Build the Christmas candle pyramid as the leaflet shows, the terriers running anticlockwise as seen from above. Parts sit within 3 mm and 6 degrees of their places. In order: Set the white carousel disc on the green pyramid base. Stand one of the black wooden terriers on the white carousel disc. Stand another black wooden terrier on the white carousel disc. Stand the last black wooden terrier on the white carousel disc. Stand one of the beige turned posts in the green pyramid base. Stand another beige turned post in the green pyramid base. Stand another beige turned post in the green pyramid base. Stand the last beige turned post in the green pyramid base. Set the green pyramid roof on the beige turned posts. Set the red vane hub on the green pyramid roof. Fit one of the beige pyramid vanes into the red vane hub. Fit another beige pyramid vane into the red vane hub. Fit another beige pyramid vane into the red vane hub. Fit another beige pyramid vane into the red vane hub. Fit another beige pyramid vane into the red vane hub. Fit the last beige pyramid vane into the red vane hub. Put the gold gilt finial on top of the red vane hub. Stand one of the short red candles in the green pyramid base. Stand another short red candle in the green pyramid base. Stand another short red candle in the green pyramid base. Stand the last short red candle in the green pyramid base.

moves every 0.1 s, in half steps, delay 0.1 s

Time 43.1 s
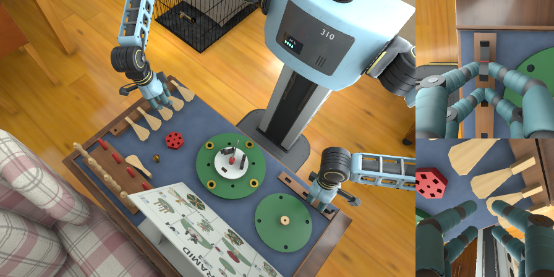C564 R466696377529595507475500597016t519483631i519516631m481517631r481483631e468627446 L586713296517597483430500428003t519509629i519490631m481495631r481505631e647633292

L470460513510536496500
L452470519516556494500
L442482521520572494500
L442488521520576496500
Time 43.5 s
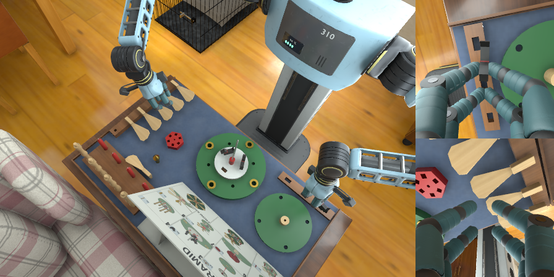C564 R466696377529596507475500597016t519483631i519516631m481517631r481483631e468627446 L580707298516598486415506447003t519509629i519490631m481495631r481505631e644631291

L446492519520578498500
L448492519518578498500e454486489
L450492519518580500500
L452492517516580500500
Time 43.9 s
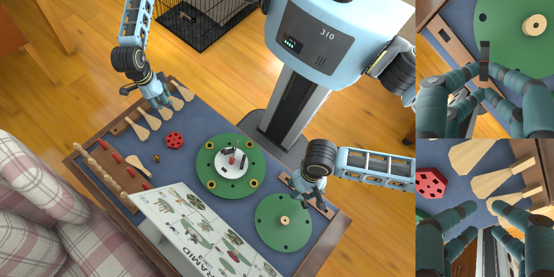C564 R466696377529596507475500597016t519483631i519516631m481517631r481483631e468627446 L570706302513599490401512493003t519509629i519490631m481495631r481505631e635629288

L454494515514580502500
L454494515514580502500
L454494515512580504500
L454494515512582506500t500480489i500534476e466494499
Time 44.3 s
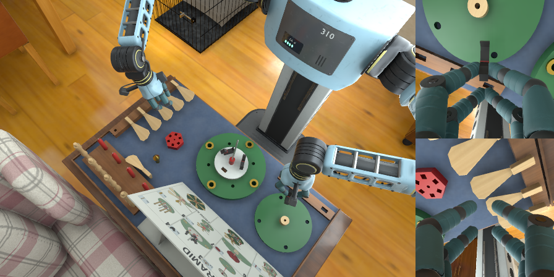C564 R466696377529596507475500597016t519483631i519516631m481517631r481483631e468626446 L561705304509599494410511542003t519509629i519490631m481495631r481505631e628628287

L454494515512580508500
L454494515510580508500
L452492515508580510500
L452492515508582512500
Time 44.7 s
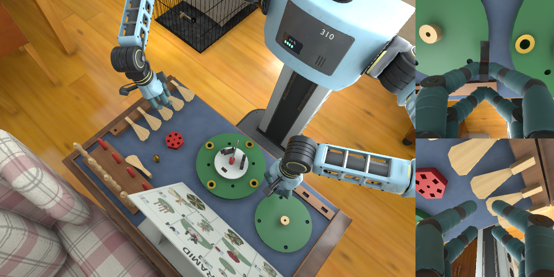C564 R466696377529596507475500597016t519483631i519516631m481517631r481483631e468627446 L553704307504600498441504580003t519509629i519490630m481495631r481505631e622627287

L450492515506580514500
L450494517506580514500
L446492517504580516500e468498503
L444492517502580518500
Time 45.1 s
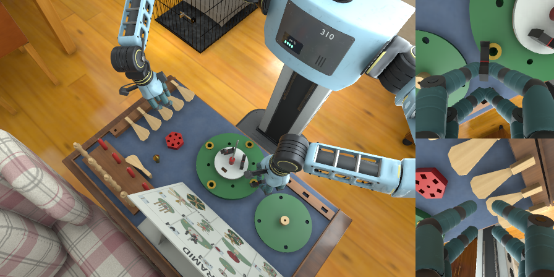C564 R466696377529596507475500597016t519483631i519516631m481517631r481483631e468627446 L543703310496600502486497599003t519509629i519490630m481495631r481505631e617628287

L442490519502580520500
L440490519500580520500
L434490521498578522500
L432492523498576522500
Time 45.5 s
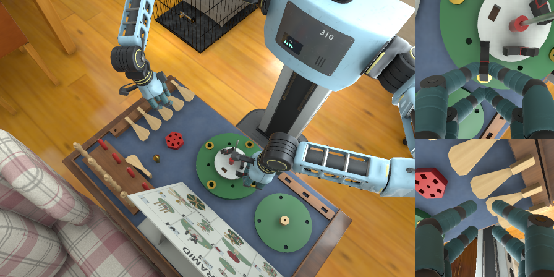C564 R466696377529596507475500597016t519483631i519516631m481517631r481483631e468627446 L532701313487599508535497594003t519509629i519490630m481495631r481505631e612629287

L436502523498564520500
L450514519498550516500
L470520513498530512500
L488518506
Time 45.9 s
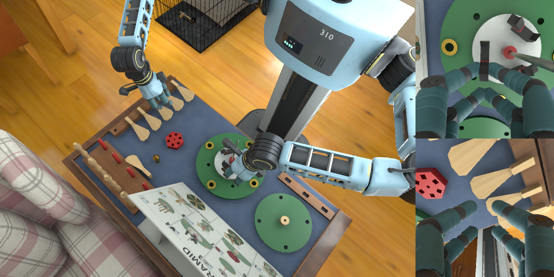C564 R466696377529596507475500597016t519483631i519516631m481517631r481483631e468627446 L521702317481597513567504574003t519509629i519490630m481495631r481505631e604631288

R504498500 L500512502
hold
hold
L502498500
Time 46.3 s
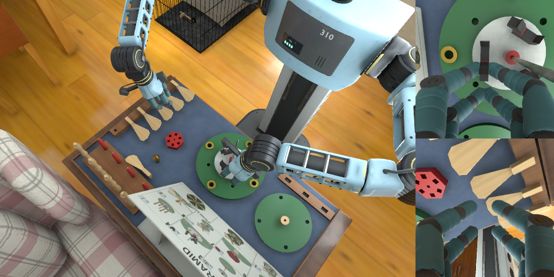C564 R466696377529596507475500597016t519483631i519516631m481517631r481483631e468627446 L520704317479597513569505572003t519509629i519490630m481495631r481505631e603633289

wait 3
L500502502498500496500
L498504502494500494500
L498506502494500494500
L500508502
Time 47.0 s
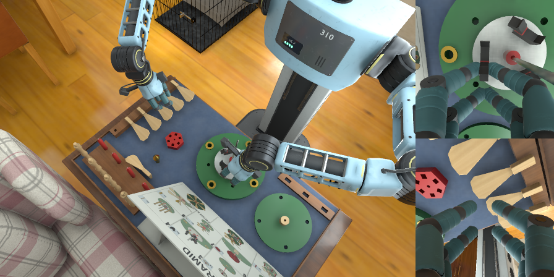C564 R466696377529596507475500597016t519483631i519516631m481517631r481483631e468627446 L520704317481597512569505572003t519509629i519490630m481495631r481505631e602633289

L502510500500500502500
L504512500504500504500
L504514500
L504516500504500504500
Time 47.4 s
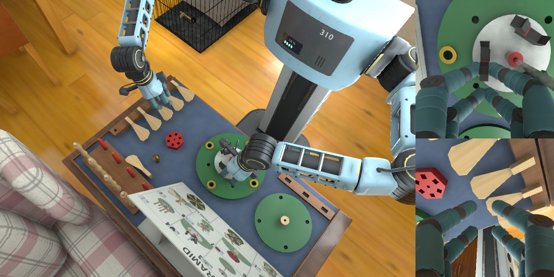C564 R466696377529595507475500597016t519483631i519516631m481517631r481483631e468627446 L520706317481598511569505572003t519509629i519490630m481495631r481505631e601633289

L502512500
hold
hold
hold
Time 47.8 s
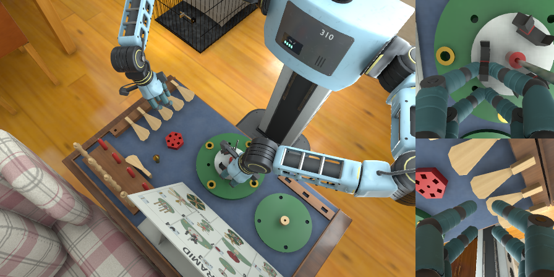C564 R466696377529595507475500597016t519483631i519516631m481517631r481483631e468627446 L520709317480597513569505572003t519509629i519490630m481495631r481505631e602635289

R490486476492496506500t500489500i500512500m500511500r500489500 Lt500490495i500519490m500519489r500481489
R477472450484492514500 L502498502t500501500i500501500m500499500r500499500
R464464423475486527500 Lt500502500i500498500m500498500r500502500
R458462407467482537500e499480464 L502494500t500503500i500496500m500496500r500504500
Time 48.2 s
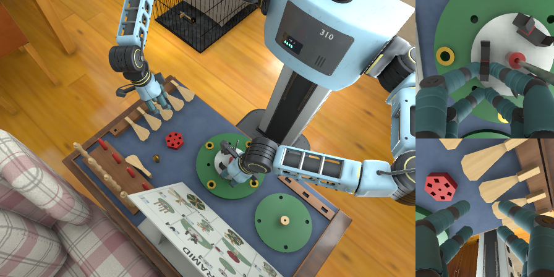C564 R463693372524597503472504596035t519474631i519525632m481525631r481475631e468626444 L520708317480597513569505572006t519511630i519489631m481493631r481506631e602635289

R454464399461480547500e501476472 L504478500t500506500i500494499m500491499r500510499
R454464395457478553500 L510458496t500507501i500494500
R454466395457476559500 L530446485t500502501i500498500
R454468395457474563500 L553446473m500497500r500503500
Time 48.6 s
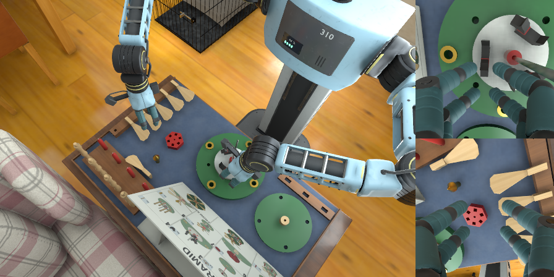C564 R454688353498598482458516589039t519472631i519528632m481528631r481472631e468623439 L521704317479597513569505572018t519517630i519483631m481486631r481515631e603633289

R452468395459474565500 L581460458e588480486
R454466395463476567500 L599476450e606488490
R454468395467478567500 L611488444e614494498
R454470395469482565500 L613496444t500501500
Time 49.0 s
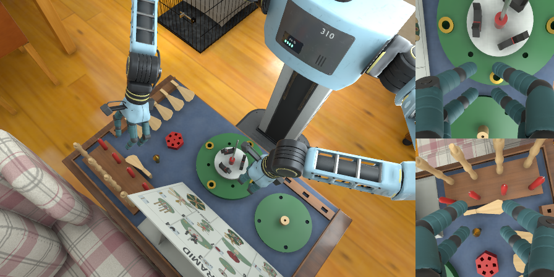C564 R444682334467584458439515578039t519472631i519528632m481528631r481472631e468621433 L534697309479597513569506572016t519516631i519483631m481484631r481516631e617630287

R452478395475484558500 L613500444
R452488401479488552500 L613500444
R460510423485492536500 L613502444
R471528449490496522500 L613500444
